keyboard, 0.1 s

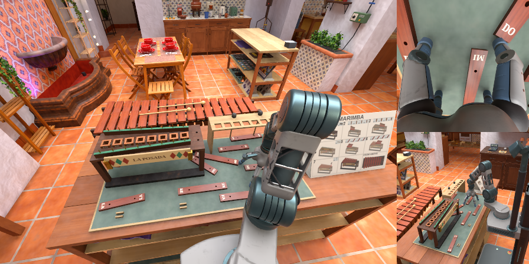R 297 694 466, 0 100 0, 55 0 84, 160, tips 0 -94 158, 92 0 158, 0 94 158, -94 0 157. Base. Head -8 43. Camera 723, 0 68 73, 100 0 0

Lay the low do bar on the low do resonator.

> d1 r4
